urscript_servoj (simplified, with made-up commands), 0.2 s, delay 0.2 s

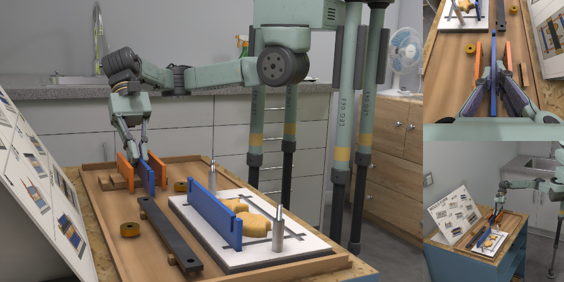R joints 92 78 -83 118 -73 65 -35, 676 -99 861, 37 58 -72, 84 -55 -1, 8. Torso joints 619. Base. Camera 1311 523 1095, -80 -56 -22, -57 82 2
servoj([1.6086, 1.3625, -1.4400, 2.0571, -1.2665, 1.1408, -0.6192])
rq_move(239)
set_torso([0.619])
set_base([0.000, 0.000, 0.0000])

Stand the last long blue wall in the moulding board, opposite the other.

servoj([1.6023, 1.3853, -1.4068, 2.0570, -1.2390, 1.1549, -0.6036])
rq_move(255)
set_base([0.000, 0.000, -0.0002])
